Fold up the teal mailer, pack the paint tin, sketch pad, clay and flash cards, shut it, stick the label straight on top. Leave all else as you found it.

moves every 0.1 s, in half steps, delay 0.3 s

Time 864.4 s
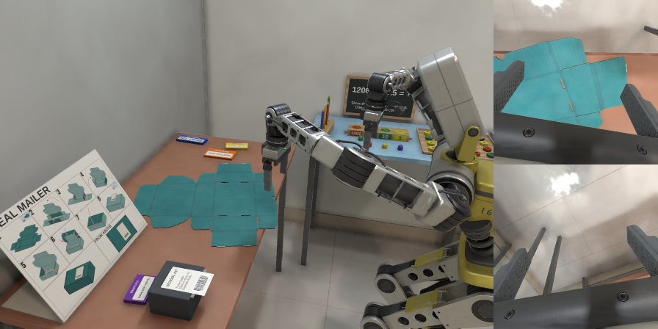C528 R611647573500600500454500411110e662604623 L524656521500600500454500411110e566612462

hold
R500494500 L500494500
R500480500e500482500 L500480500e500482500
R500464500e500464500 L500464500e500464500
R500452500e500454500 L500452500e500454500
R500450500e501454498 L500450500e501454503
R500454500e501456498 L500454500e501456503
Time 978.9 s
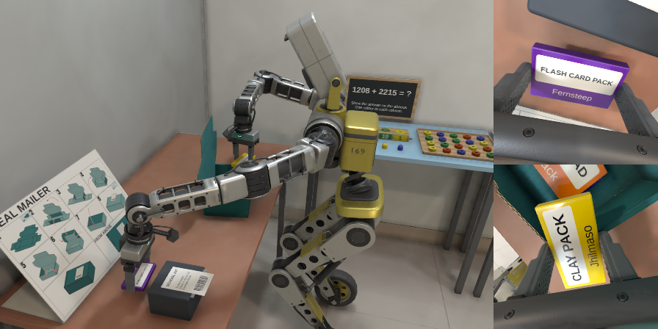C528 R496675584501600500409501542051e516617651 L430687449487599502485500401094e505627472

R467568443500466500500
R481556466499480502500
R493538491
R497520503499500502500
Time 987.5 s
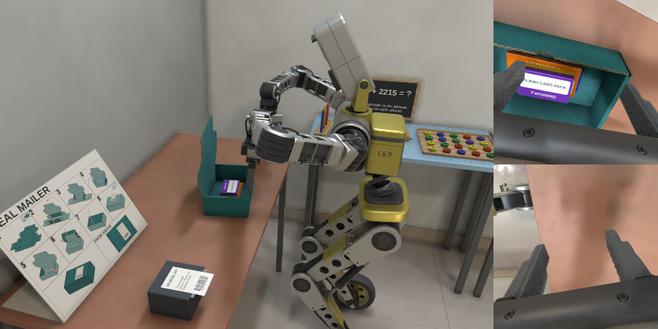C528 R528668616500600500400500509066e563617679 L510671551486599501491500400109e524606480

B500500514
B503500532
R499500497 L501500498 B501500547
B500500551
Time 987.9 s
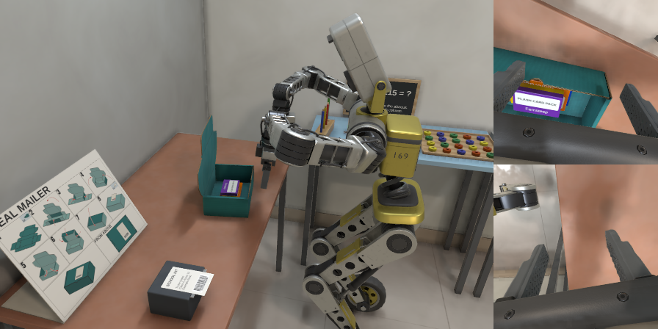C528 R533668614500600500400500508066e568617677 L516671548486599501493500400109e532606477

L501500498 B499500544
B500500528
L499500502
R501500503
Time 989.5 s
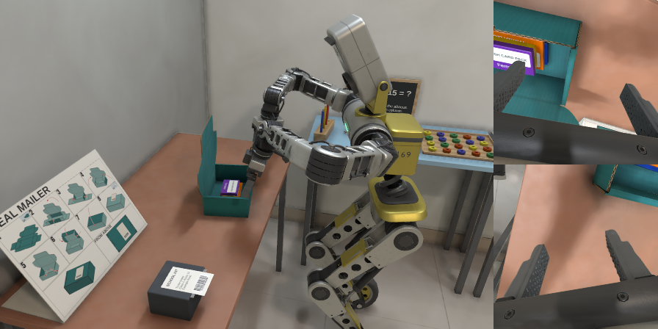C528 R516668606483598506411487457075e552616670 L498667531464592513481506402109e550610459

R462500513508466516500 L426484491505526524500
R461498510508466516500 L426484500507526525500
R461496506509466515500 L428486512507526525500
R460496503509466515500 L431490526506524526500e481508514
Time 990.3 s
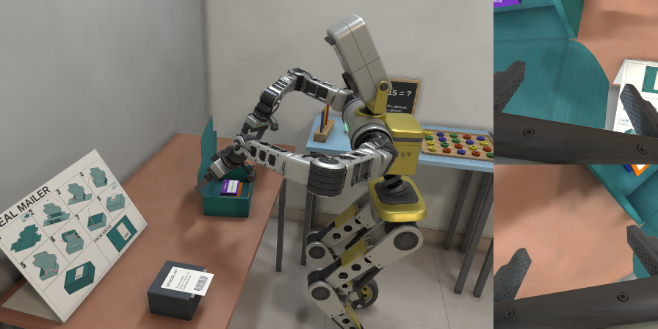C528 R499667610458591504448480417110e555618673 L467661533443572538445501417109e548617459

R464494483508466516500
R464494483508466516500
R464492483508466516500
R464492483507466514500
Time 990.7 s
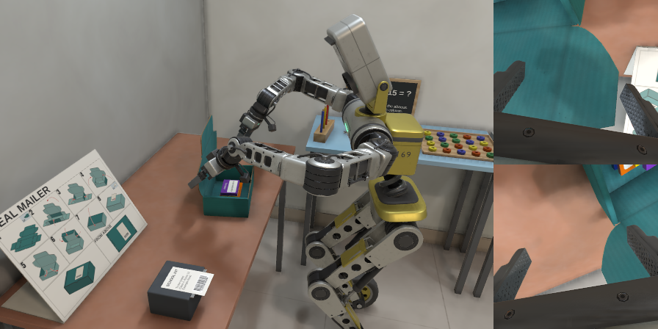C528 R491665608448586497474481405110e554619673 L465661534442571541443500418109e547617460

R466492484507466514500e499498497
R464492483508466516500
R465492481508466516500
R464494483509466515500
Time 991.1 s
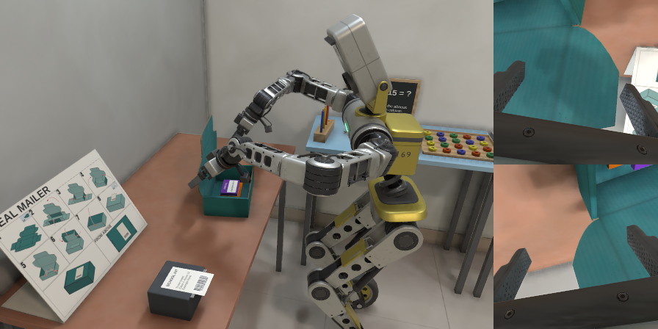C528 R483664604441580488501486401110e554619672 L465661534442571541443500418109e547617460

R464492483509466515500
R466492484508464516500
R467492484507468516500
R480496492504480510500
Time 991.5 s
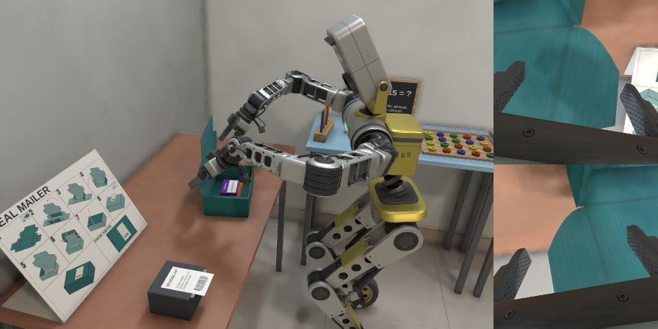C528 R475662600437574478527494404110e553620671 L465661534442571541443500418109e547617460

R493498495
hold
hold
R508500486500502500500 L510500513500498500500
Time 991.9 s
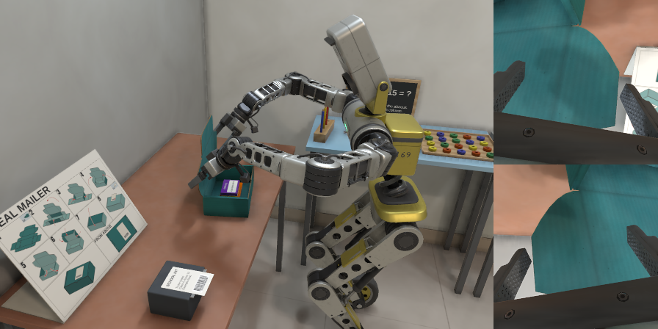C528 R471661598435570470542500409110e552621671 L465661534442571541443500418109e547617460

R517500475501506498500 L522500526500494500500
R524500478502514496500 L529500523498486499500
R529500488502522496490 L532502511497478497491
R531500487500528496500 L532500511499472493500
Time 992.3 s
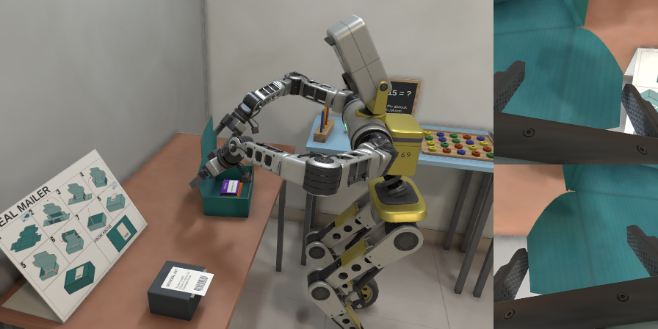C528 R473661596435571472540500409110e551621669 L467661537441571539444500417109e547617460

R528498484500530494470 L529500514499470491471
R519500484502532490500 L521500513497468492500e479476530
R513502484502532490475 L515502515497468492475e477472534
R505500489501528492500 L507500509499472493500e477482534
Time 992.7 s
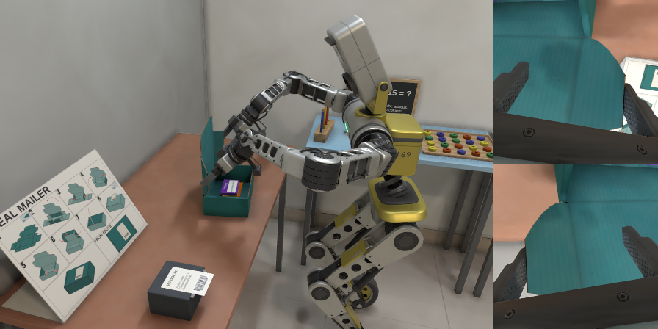C528 R478661594433573486521500402075e549618666 L473661537437574525463500407075e546614462

R500500496500524494500 L500500504499478493500
R498498499500522496500 L499498502499480493500
R498496499500518496466 L499498502500482496466
R499496502500510496500 L498498499500488496500
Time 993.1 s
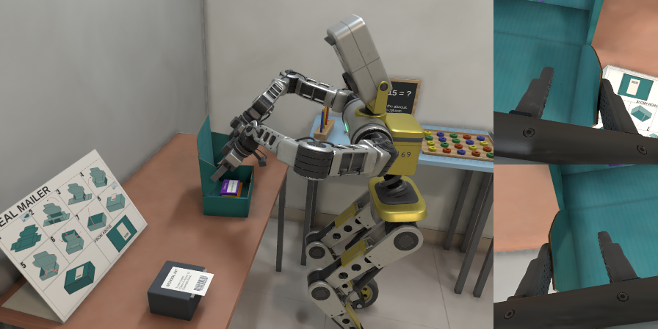C528 R480661592437577500500500400050e544616658 L475661539438577511483500401050e541610469

R499500502500504496500 L499500497500496496500
R501500503
hold
hold
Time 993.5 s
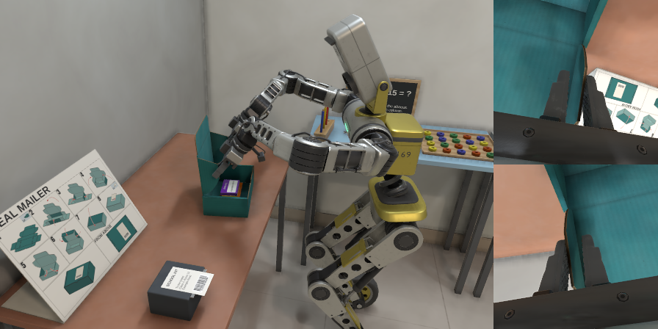C528 R480661592439579505491500400016e543615655 L475661539440580505492500400016e540609472

R500500500500500500484 L500500500500500500484
hold
hold
hold
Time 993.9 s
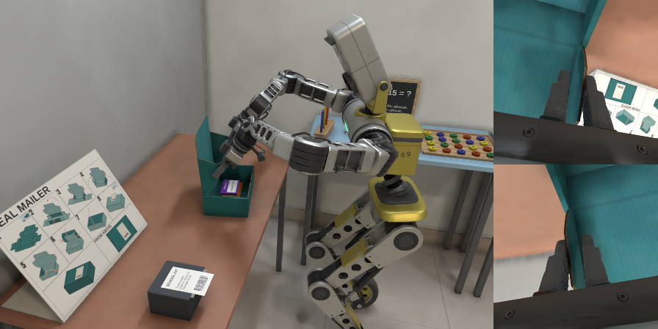C528 R480661592440580505491500400007e543615655 L475661539440580505492500400007e540609472

hold
R505502498500498506500 L504502500501500507500
R510506497501498513500 L509506499501500513500
R519512497503500525500 L518512499503500525500
R523516497503500534500 L522516498502502533500
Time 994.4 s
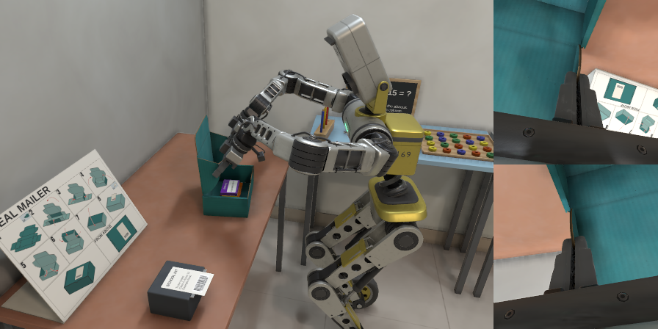C528 R480661593438578506491500400002e543615655 L475661539438579505492500400002e540609471

R525520497504500538500 L525520497502502538500
R525522497504498538500 L524522499502500538500e501530487
R522524498504498538500 L522524498502500538500e496536494
R520526498503500536500 L520526499502500538500e490542503
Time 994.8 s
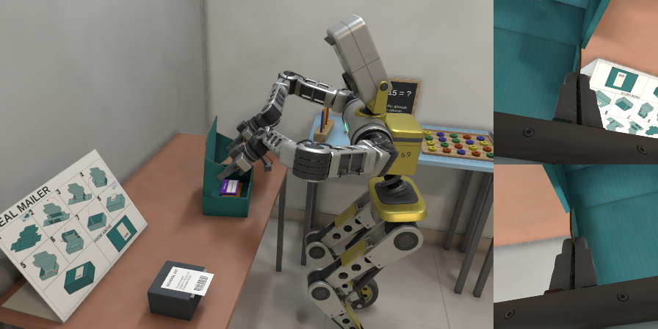C528 R484664592422562507491500400002e544618657 L480664538422563507492500400002e542614467

R519526495503500534500e486514477 L517526501501500535500
R518528492502500531500e479458440 L515524500502500533500
R512520496502498520500e485432431 L511518500500502522500
R507510499501498507500e494456461 L504508502499502508500
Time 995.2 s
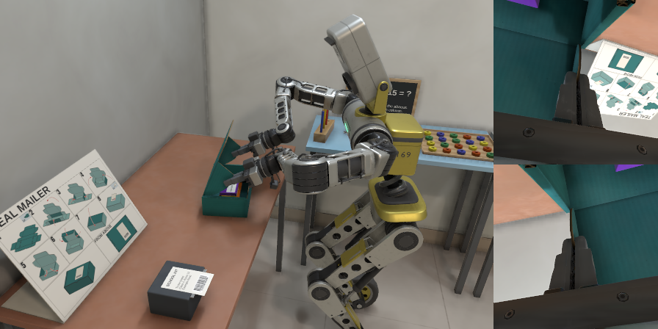C528 R489669592408537509491500400002e542623655 L484669538408538507492501400002e540623466

Re500484489
hold
R500500500500500500500
hold
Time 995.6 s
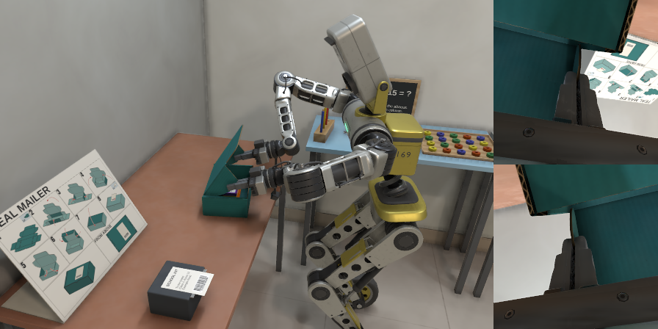C528 R490671592404527509491500400002e539614646 L486671538404527508492501400002e539627467

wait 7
R500500500500500500528
hold
hold
hold
